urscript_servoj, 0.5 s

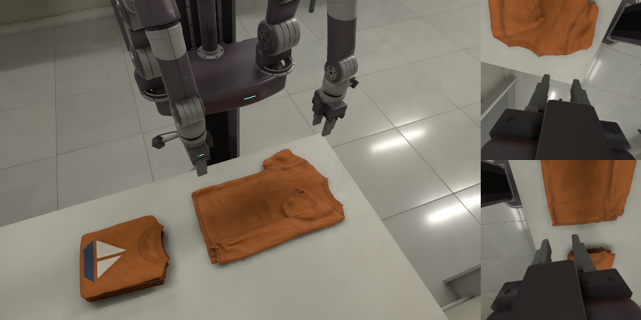R joints -10 8 24 126 1 21 -88, 325 -140 1014, 0 0 -100, 99 13 0, 40. L joints 17 5 25 131 0 19 -99, 297 263 1013, 0 0 -100, -99 -14 0, 40. Torso joints 781. Base. Camera 830 -176 1732, -55 18 -82, 30 95 0
servoj([-0.1803, 0.1438, 0.4204, 2.2065, 0.0111, 0.3675, -1.5290]) # right
rq_move(146) # right
servoj([0.3035, 0.0952, 0.4377, 2.2794, -0.0008, 0.3240, -1.7358]) # left
rq_move(145) # left
set_torso([0.781])
set_base([0.000, 0.000, 0.0000])

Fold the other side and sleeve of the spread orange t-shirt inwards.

servoj([-0.1634, 0.2672, 0.5503, 2.1838, 0.0428, 0.1337, -1.5377]) # right
rq_move(155) # right
servoj([0.2244, 0.1839, 0.6094, 2.3154, -0.0211, 0.0293, -1.6677]) # left
